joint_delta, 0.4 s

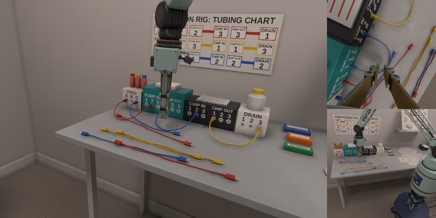R joints 34 47 101 0 31 128, 698 -444 70, 2 -1 -100, -31 95 -2, 20. Torso joints 164. Base. Camera 358 259 343, 42 -85 -32, -89 -46 6

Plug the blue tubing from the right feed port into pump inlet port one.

R510477590494445658499 B500500500
